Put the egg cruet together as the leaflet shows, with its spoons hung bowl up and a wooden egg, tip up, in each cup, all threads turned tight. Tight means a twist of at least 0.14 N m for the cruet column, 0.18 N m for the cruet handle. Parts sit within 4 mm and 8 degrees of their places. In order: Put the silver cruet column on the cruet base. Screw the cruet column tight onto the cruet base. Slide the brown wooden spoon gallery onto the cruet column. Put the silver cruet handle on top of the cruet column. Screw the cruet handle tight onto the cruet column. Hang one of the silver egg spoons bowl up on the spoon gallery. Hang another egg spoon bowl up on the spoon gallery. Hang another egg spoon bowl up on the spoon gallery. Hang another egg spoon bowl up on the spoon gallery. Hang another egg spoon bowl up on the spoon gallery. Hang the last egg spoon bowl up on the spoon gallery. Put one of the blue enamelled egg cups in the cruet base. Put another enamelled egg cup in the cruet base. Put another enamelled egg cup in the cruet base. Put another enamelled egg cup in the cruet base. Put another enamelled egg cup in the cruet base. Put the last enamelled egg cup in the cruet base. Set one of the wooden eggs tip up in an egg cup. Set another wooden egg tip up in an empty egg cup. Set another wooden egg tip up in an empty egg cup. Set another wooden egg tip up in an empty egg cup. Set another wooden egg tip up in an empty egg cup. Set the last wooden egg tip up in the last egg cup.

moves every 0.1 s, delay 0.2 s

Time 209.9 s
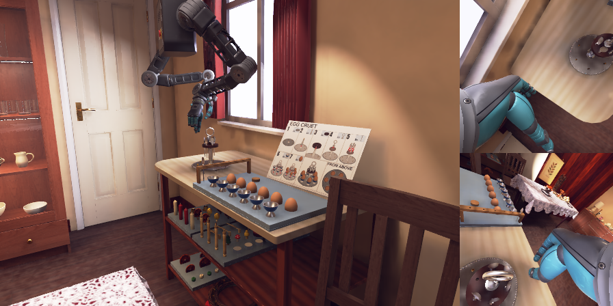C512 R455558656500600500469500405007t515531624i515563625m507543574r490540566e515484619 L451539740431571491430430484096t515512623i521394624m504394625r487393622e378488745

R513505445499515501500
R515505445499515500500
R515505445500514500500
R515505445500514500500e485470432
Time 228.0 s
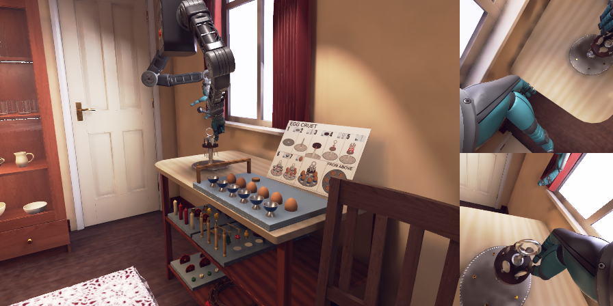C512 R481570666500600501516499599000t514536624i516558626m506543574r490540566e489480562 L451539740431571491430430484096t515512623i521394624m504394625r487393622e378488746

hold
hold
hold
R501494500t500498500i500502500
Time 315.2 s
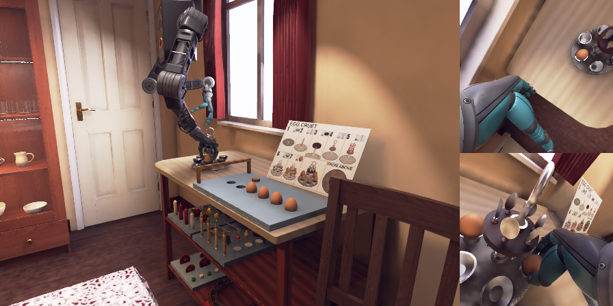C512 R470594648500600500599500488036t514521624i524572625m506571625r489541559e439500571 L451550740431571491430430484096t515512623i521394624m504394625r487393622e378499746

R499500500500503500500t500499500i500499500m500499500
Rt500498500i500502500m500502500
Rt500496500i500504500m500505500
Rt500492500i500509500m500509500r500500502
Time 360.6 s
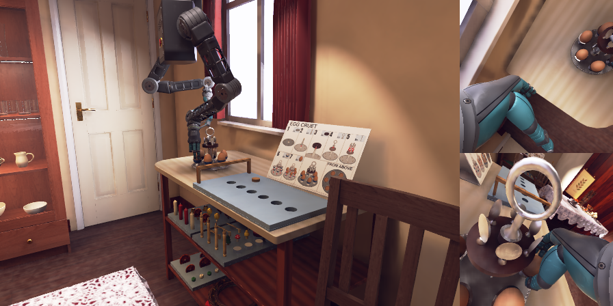C512 R454593660500600500505500400054t515513624i524582625m506581625r490540565e496506622 L451550740431571491430430484096t515512623i521394624m504394625r487393622e378499746

R492463496t500487500i500513500m500513500
R486458493
R481456491
R480456491
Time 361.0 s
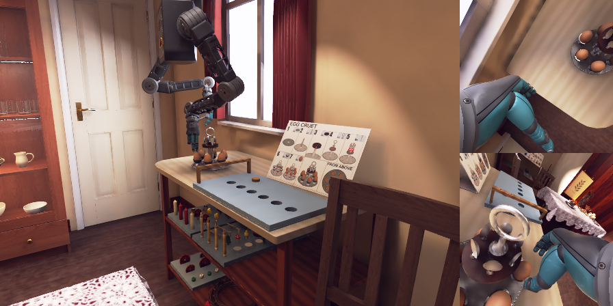C512 R452580659500600500505500400069t515505625i524590626m507589625r490540566e499505620 L451550740431571491430430484096t515512623i521394624m504394625r487393622e378499746

R481459491e503498506
R483464492e503497509
R487474494e502498508
R490483496e501499506
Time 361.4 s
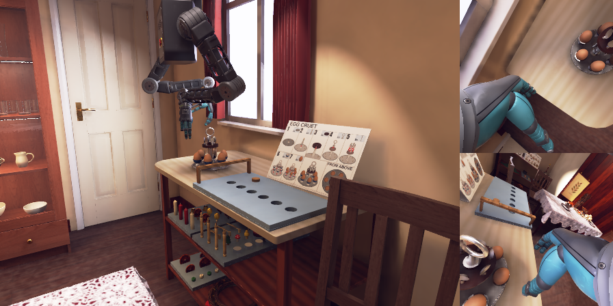C512 R444562655500600500505500400080t515500624i524594625m507594625r490540566e501504619 L451550740431571491430430485096t515512623i521394624m504394625r487393622e378499746

R496492497e501499505
R499497499
hold
hold
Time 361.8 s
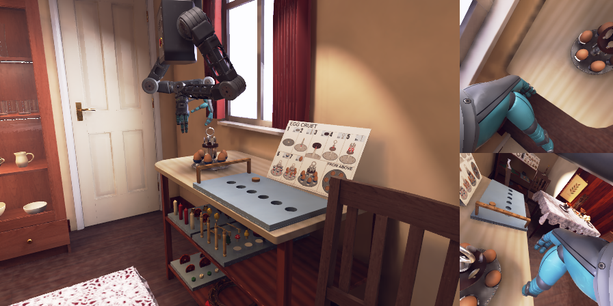C512 R440556654500600500505500400080t515499624i524594625m507594625r490540566e502504622 L451550740431571491430430484096t515512623i521394624m504394625r487393622e378499746

hold
hold
hold
hold
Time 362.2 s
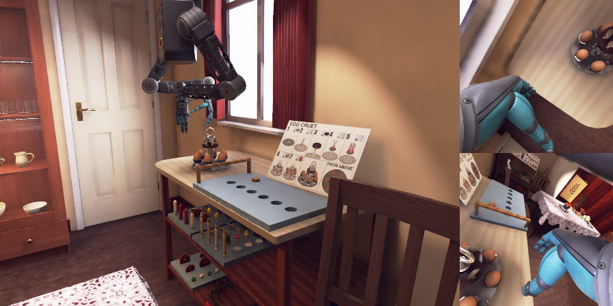C512 R440556654500600500505500400080t515499624i524594625m507594625r490540566e502504622 L451550740431571491430430484096t515512623i521394624m504394625r487393622e378499746

hold
hold
hold
hold
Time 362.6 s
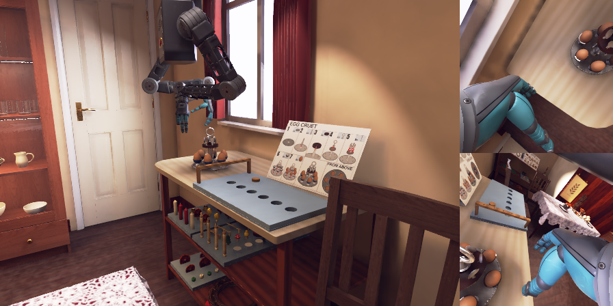C512 R440556654500600500505500400080t515499624i524594625m507594625r490540566e502504622 L451550740431571491430430484096t515512623i521394624m504394625r487393622e378499746

done
